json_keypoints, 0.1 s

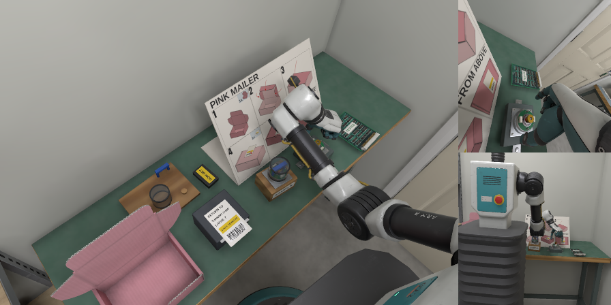R 465 -374 925, -1 1 -100, -35 -94 0, 55, tips 15 0 125, 15 97 126, 6 43 74, -10 40 66, -22 39 59. Base. Camera 148 206 1738, 44 -32 -84, -57 -82 1
{"arm": {"points": [465.8, -374.6, 1044.7, 477.6, -338.6, 924.9, 451.5, -408.8, 924.6], "thumb": [14.8, 0.2, 124.8], "index": [14.7, 97.0, 125.7], "middle": [6.3, 43.3, 74.2], "ring": [-9.8, 40.4, 65.6], "little": [-21.5, 38.9, 59.4]}, "base": [0.0, 0.0, 0.000]}

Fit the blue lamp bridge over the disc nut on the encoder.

{"arm": {"points": [478.8, -377.7, 1062.3, 479.6, -343.1, 943.3, 468.7, -404.0, 941.6], "thumb": [14.8, 10.2, 124.7], "index": [14.8, 86.4, 125.5], "middle": [6.1, 43.6, 73.9], "ring": [-9.8, 40.5, 65.8], "little": [-21.1, 39.8, 58.8]}, "base": [0.2, -0.1, 0.000]}
